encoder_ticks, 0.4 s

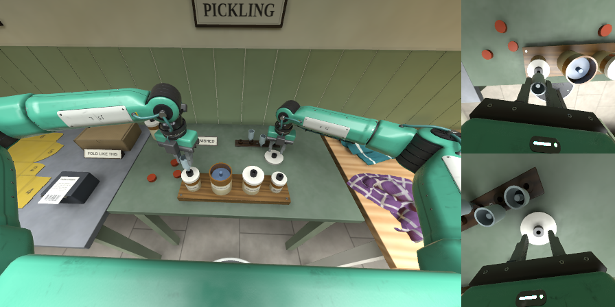R joints 82 37 -92 90 -97 83 -114, 639 -194 57, 1 0 -100, -22 -97 0, 42. L joints 98 46 -92 125 -83 90 -115, 456 167 191, -1 0 -100, -23 -97 0, 29. Torso joints 600. Base. Camera 135 3 589, 67 2 -74, 3 -100 0
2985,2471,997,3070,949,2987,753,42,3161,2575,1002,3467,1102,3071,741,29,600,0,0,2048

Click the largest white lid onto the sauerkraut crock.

2975,2469,993,3065,943,2978,752,42,3157,2574,1000,3466,1097,3068,742,23,600,0,0,2048
